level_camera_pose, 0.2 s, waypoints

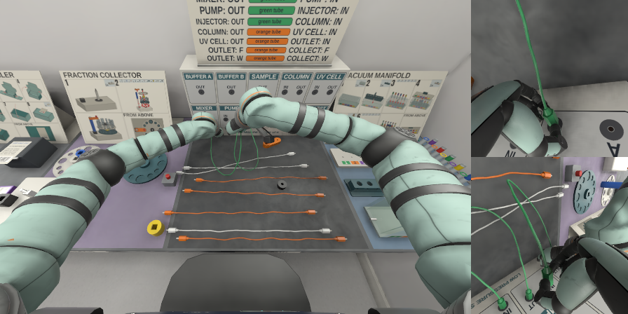R 19 374 426, 29 64 71, -91 41 0, 3, tips 14 27 91, 15 49 91, 6 38 52. L -95 469 556, -23 25 94, -62 -78 6, 10, tips 15 -23 90, 15 -55 92, 5 -37 62. Base. Head 0 46. Camera 1391, 0 78 62, 100 0 0
R505594357529564571409541500003t500500500i500500500m500500500 L476617389477525594438422506010t500500500i500500500m500500500 B500500500 E500500

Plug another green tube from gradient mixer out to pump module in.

R505594357529564571409541500000t501507496i501493497 L476617386480528594424436503010m500501500
